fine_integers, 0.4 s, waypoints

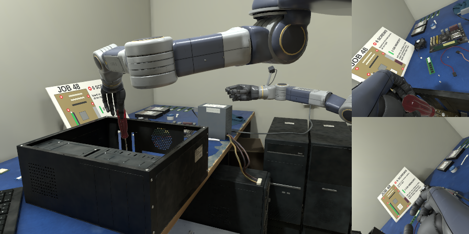R 594 -28 227, -12 99 -5, 99 12 1, 8, tips 18 31 106, 18 63 108, 7 44 74, -10 40 66, -21 39 60. L 521 476 199, 9 -9 -99, -98 19 -11, 23, tips 15 -29 124, 21 -68 125, 4 -66 125, -13 -62 121, -28 -65 109. Base. Camera -417 693 411, 88 -40 -24, -42 -91 -2
59407,-2809,22684,-11485,-13073,-11100,793,1768,3064,10600,1796,6343,10810,670,4370,7372,-967,4018,6586,-2117,3931,5956,52091,47572,19905,-19778,24122,-2014,2284,1540,-2909,12408,2094,-6819,12486,419,-6567,12528,-1289,-6222,12136,-2787,-6497,10887,0,0,0

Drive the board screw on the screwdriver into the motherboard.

59521,-2792,22609,-11525,-13098,-11111,790,1776,2998,10603,1793,6343,10804,669,4375,7386,-972,4037,6582,-2157,4004,5912,52150,47342,19893,-25614,18435,-1981,812,1997,-6612,10704,2003,-4215,11449,500,-5299,12027,-1291,-6262,12139,-2780,-6560,10886,15,8,0
